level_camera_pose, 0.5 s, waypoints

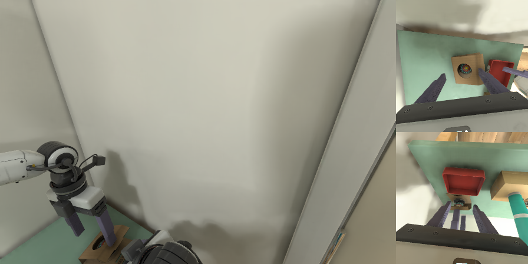R -184 485 259, -57 70 43, -61 0 -80, 69. L -286 495 330, 7 100 -2, 95 -7 -29, 102. Base. Camera 570, 0 46 89, 100 0 0
R454621315443570543439500420069 L428624333507600498595493471102 B500500500

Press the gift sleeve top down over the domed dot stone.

R450623320443570543439500420079 L418614335497600501596503471102
